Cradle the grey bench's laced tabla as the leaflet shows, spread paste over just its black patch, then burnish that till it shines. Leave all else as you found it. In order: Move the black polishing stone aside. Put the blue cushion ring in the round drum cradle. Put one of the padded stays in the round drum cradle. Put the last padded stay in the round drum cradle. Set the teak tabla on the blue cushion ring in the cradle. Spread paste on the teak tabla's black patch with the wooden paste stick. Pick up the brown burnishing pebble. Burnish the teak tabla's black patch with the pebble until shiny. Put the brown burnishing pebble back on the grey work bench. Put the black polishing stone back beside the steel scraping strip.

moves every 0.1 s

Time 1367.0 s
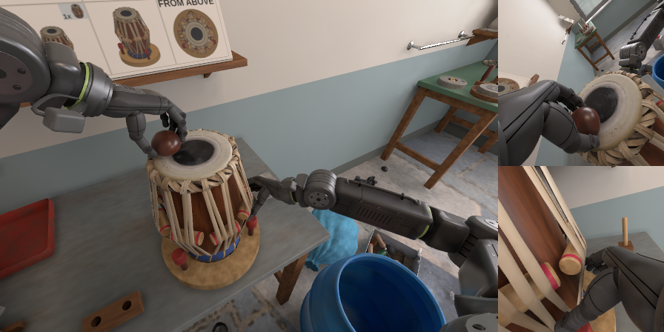C542 R494609336424557469462499593081t513489603i518590604m503590605r490590602l476588585e604586293 L465553326510599511430515430042t513490605i519437606m504434605r489439602l477440592e389553272 E486543

L545503543
L532503530
L500503499
L471503471
L456503457500500500500
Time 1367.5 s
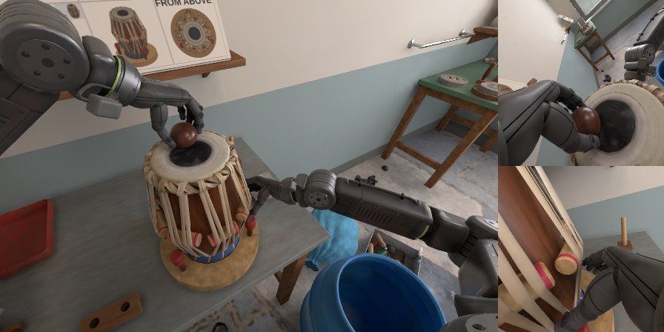C542 R494609336424557469462499592081t513489603i518589604m503590605r490590602l476588585e602586292 L468553329510599511430515430042t513489605i519437606m504434605r489439602l477440592e394553278 E486543

L469502470
L500502501
L528502528
L542503540
L527503525
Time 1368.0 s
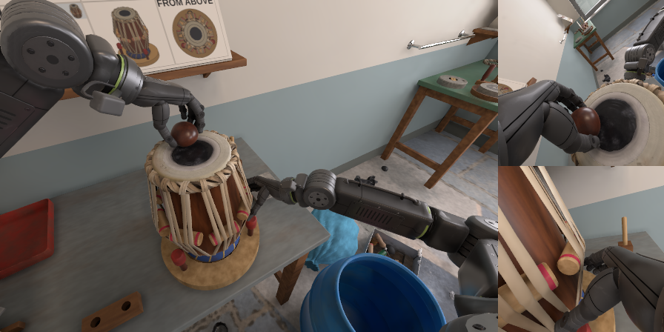C542 R494609336424557469462499593081t513489603i518590604m503590605r490590602l476588585e603586293 L472553334510599509430513430042t513490605i519437606m504434605r489439602l477440592e396553279 E486543

L496503495
L471502471
L461502461
L476502476
L505502505
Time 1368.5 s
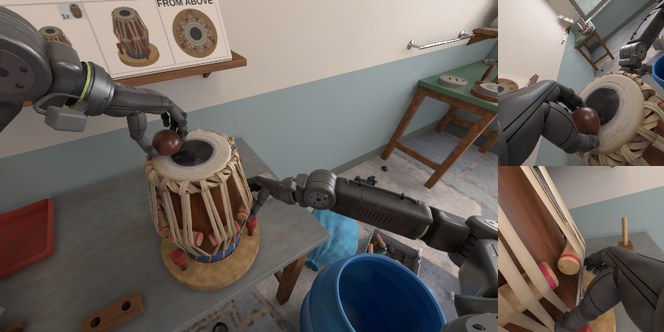C542 R494609336424557469462499592081t513489603i518589604m503590605r490590602l476588585e603586293 L464553325510599511430515430042t513489605i519437606m504434605r489439602l477440592e390554273 E486543

L528502527
L536503535
L519503518
L490503490
L470502470
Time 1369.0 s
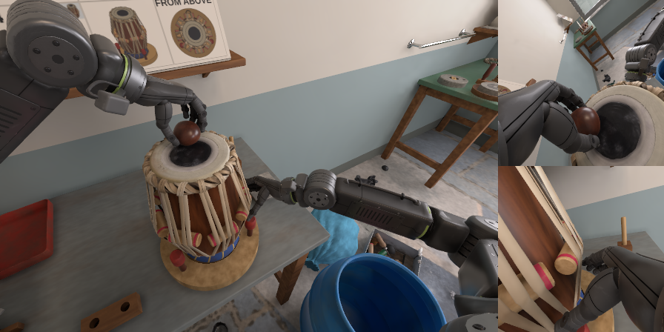C542 R494609336424557469462499592081t513489603i518589604m503590605r490590602l476588585e602586292 L470553331510599510430514430042t513489605i519437606m504434605r489439602l477440592e396553279 E486543

L466502467
L483502484
L509503509
L522503522
L520503518t501466490i498518495m501511498
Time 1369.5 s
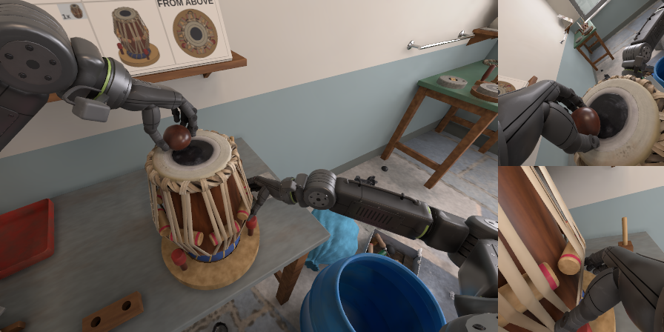C542 R494609336424557469462499593081t513489603i518590604m503590605r490590602l476588585e603586293 L468553329510599510430514430042t513490605i519437606m504434605r489439602l477440592e394554277 E486543

hold
hold
hold
hold
L492503492
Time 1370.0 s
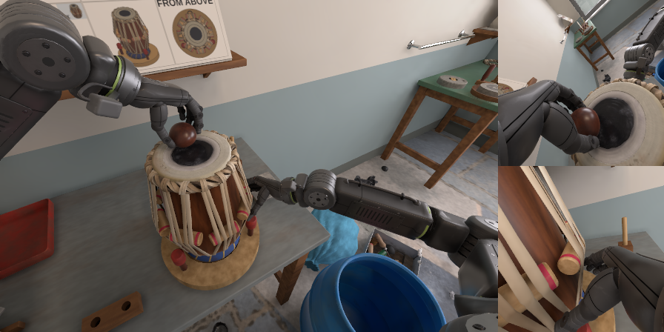C542 R494609336424557469462499592081t513489603i518589604m503590605r490590602l476588585e603586293 L470553331510599510430514430042t512490604i518437605m504434606r489439602l477440592e395554279 E486543

L476503476
L476503476
L495503494
L521502520t503467491m500513497
L540502539
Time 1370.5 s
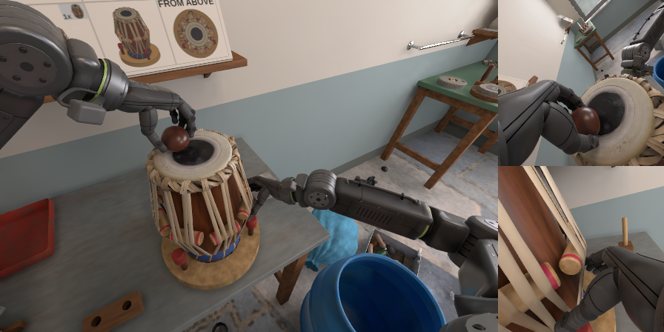C542 R494609336424557469462499593081t513489603i518590604m503590605r490590602l476588585e603586293 L469553330510599510430514430042t513489604i518436605m504434606r489439602l477440592e393555277 E486543

L532503531
L502503501
L473503473
L458503459
L471503472
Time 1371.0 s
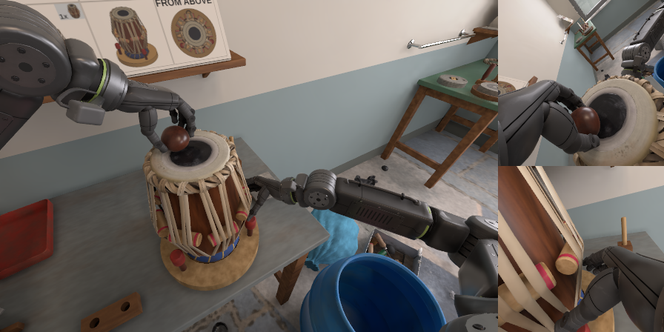C542 R494609336424557469462499592081t513489603i518589604m503590605r490590602l476588585e603586293 L465553327510599511430515430042t514489604i518436605m503434606r489439602l477440592e392555276 E486543

L501503502
L526503526
L536503535
L522503520500500500500
L493503491t500466490m501511497
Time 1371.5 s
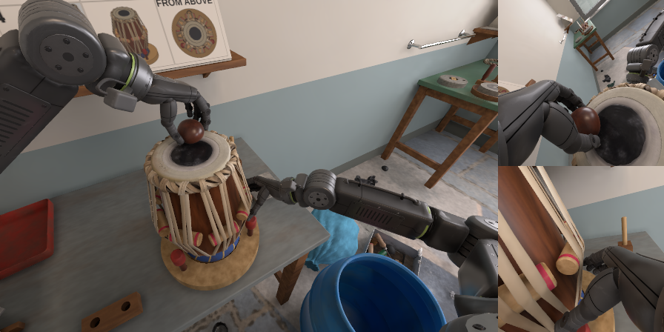C542 R494609336424557469462499593081t513489603i518589604m503590605r490590602l476588585e602586292 L472553334510599509430514430042t514490604i518437605m503434605r489439602l477440592e398554281 E486543

L472503472
L467503468
L485503485
L512503512
L527503527
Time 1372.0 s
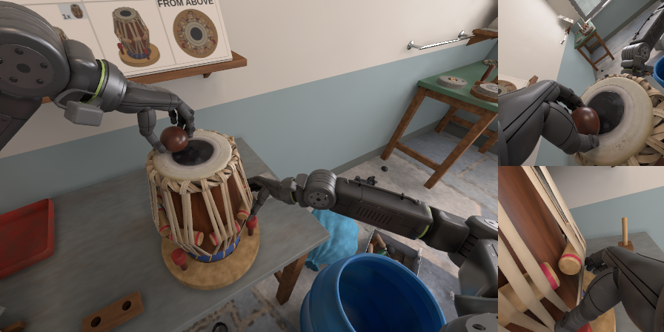C542 R494609336424557469462499593081t513489603i518590604m503590605r490590602l476588585e603586293 L468553330510599510430514430042t513489604i518436605m504434605r489439602l477440592e393556276 E486543

L526503525
L507503506
L481503481
L471503472
L479503479
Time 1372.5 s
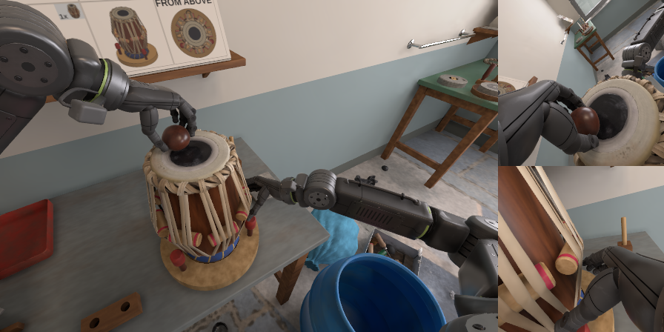C542 R494609336424557469462499592081t513489603i518589604m503590605r490590602l476588585e603586292 L466553328510599511430515430042t513489604i518436605m504433605r489438602l477440592e393556276 E486543

L501502501
L524503524
L528503528
L514503513
L489503489
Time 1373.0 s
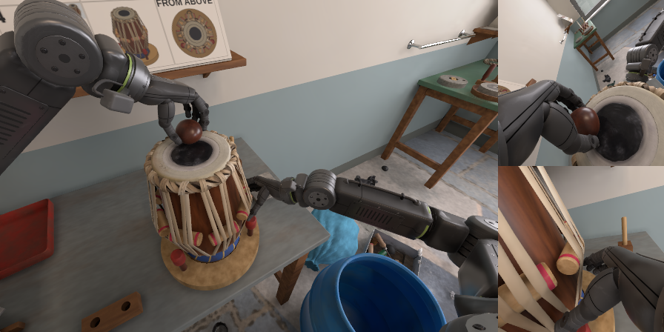C542 R494609336424557469462499593081t513489603i518589604m503590605r490590602l476588585e602586292 L472553333510599510430514430042t513489604i518436605m504433605r489438602l477440592e398555281 E486543

L468503468
L470503470
L492503492
L518503518
L537503537
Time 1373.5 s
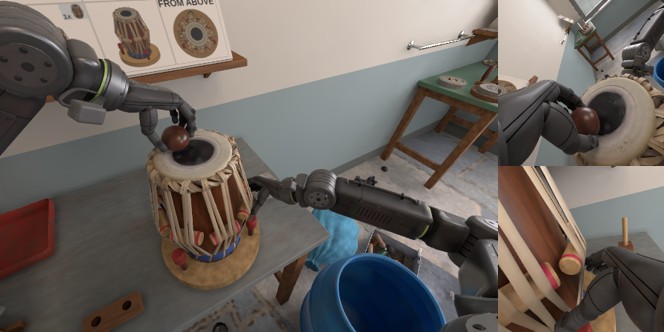C542 R494609336424557469462499593081t513489603i518590604m503590605r490590602l476588585e603586293 L468553330510599510430514430042t512489604i518436605m504433605r489438602l477440592e394556277 E486543

L529503528
L500503499
L474503474
L463503463
L478503478t502467491
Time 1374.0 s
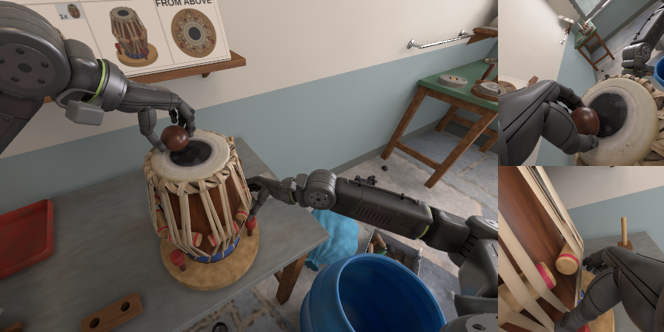C542 R494609336424557469462499592081t513489603i518589604m503590605r490590602l476588585e603586293 L465553327510599511430515430042t512489604i518436605m504433605r489438602l477440592e393556276 E486543

L507502507
L526503525
L528503527
L510503509
L484503483
